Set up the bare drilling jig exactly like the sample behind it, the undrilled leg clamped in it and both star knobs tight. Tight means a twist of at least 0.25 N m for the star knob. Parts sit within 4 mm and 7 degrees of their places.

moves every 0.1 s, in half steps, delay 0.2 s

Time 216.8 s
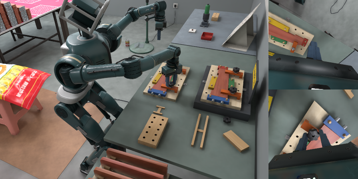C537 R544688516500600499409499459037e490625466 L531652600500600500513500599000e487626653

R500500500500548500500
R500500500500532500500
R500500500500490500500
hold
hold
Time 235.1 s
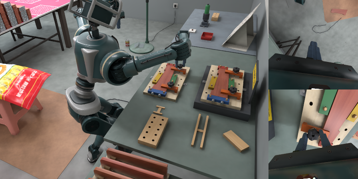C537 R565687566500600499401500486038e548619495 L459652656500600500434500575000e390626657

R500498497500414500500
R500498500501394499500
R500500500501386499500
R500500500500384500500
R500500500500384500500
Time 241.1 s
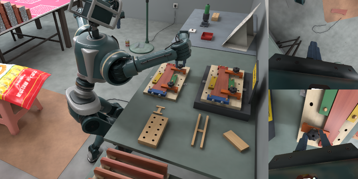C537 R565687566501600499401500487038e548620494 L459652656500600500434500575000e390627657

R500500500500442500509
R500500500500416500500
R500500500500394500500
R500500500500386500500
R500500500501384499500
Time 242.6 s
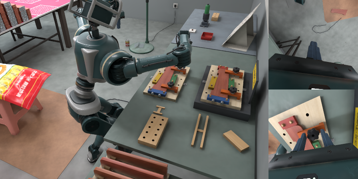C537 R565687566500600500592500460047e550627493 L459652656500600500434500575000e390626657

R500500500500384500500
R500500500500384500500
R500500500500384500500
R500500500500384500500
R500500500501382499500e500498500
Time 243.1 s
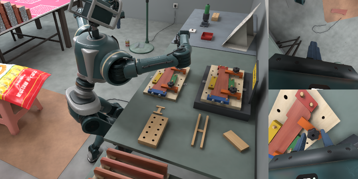C537 R565687566499600499577501564047e550629493 L459652656500600500434500575000e390627657

R500500500501382499500
R501500499500384500500
R501502499499384499500
R500500500500384500500
R499500501500388500500
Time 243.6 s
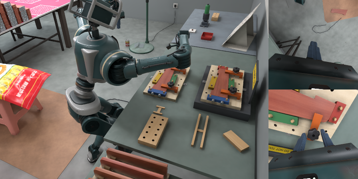C537 R565687565500600499477501597047e550630493 L459652656500600500434500575000e390627657

R500500500500406500500
R500500500500434500460
R500500500500488500460
R500500500500542500460e500492503
R501500499500584500490
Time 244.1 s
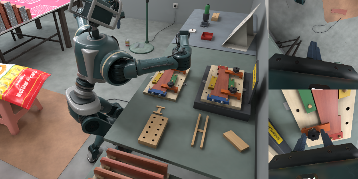C537 R565687566500600499408501540042e551632493 L459652656500600500434500575000e390627657

R501500499500608500490
R501500499500616500490
R501500499500616500500
R501500499499616501500e499492504
R501500499499618501500
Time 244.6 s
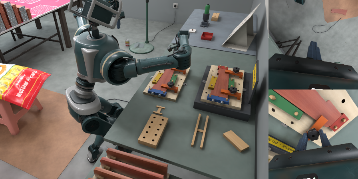C537 R565687566500600499462501592038e551631493 L459652656500600500434500575000e390626657

R501500499500618500500
R501500499500618500500
R501500499499618501500e499490501
R501500499499616501500
R500500497499616501500
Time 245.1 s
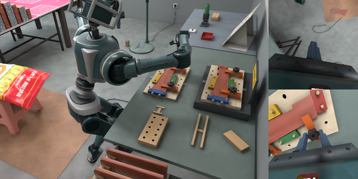C537 R565687566500600499566501575038e550630493 L459652656500600500434500575000e390627657

R500500497499618501500
R500500497499618501500
R500500497499616501500e497486500
R500500497500616503500
R500500497501616501500
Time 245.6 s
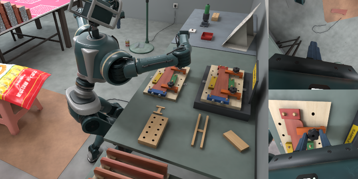C537 R565687566500600499597500475038e550628493 L459652656500600500434500575000e390626657

R500500497501618501500
R499500499500618503500
R499500499500616503500
R499500499501616501500
R499500499501616501500e497486500
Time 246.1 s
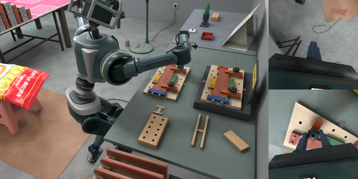C537 R565687566501600499520499402038e550625493 L459652656500600500434500575000e390627657

R500500500501616501500
R500500500500618500500
R500500500500614500500
R500500500500594500500
R500500500500570500500
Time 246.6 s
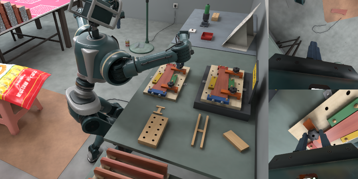C537 R565688566500600499421500438038e549622494 L459652656500600500434500575000e390627657

R500500500500538500500
R500500500500512500500
hold
hold
R500500500500474500510
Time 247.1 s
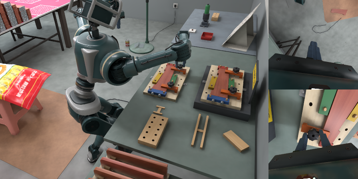C537 R565688566501600499401500488038e549621494 L459652656500600500434500575000e390627657

R500500500500444500509
R500500500500416500500
R500500500500396500500e501506496
R500500500500388500500
R500500500500386500500
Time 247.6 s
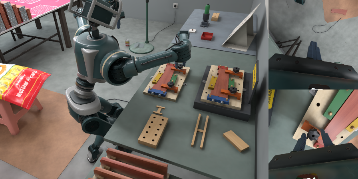C537 R565687566500600499413500451047e549622494 L459652656500600500434500575000e390627657

R500500500500384500500
R500500500500384500500
R500500500501386499500
R500500500500386500500e500502497
R500502500500386500500
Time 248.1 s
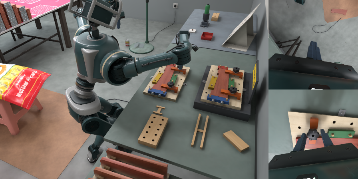C537 R565687566500600499503499400047e550625493 L459652656500600500434500575000e390627657

R500500500500386500500
R500500500500386500500
R500500500500386500500
R500500500500384500500
R500500500500384500500
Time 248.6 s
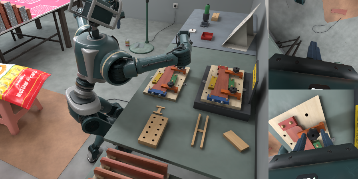C537 R565687566500600499590500456047e550627493 L459652656500600500434500575000e390627657

R500500500500386500500e500500500
R500500500500386500500
R500500500500386500500
R500502500500386500500
R500500500500384500500
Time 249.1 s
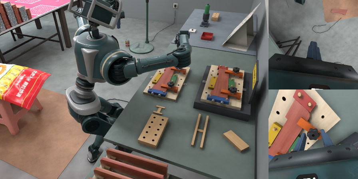C537 R565687566500600498580501560047e550629493 L459652656500600500434500575000e390626657

R501500499500384500500
R500500500500386500500
R500500500500390500500e500500500
R500500500500408500500
R500500500500436500460
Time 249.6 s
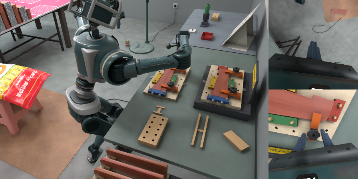C537 R565688566500600498484502599047e551631493 L459652656500600500434500575000e390626657

R500500500500488500460
R500500500500542500460
R501500499500582500462
R501500499500604500500
R501500499500614500500e499488501
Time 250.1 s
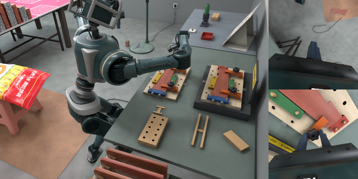C537 R565688566500600499453501588037e551631493 L459652656500600500434500575000e390626657

R501500499500616500500
R501500499500616500500
R501500499500616500500
R501500499500616500500
R501500499500616500500
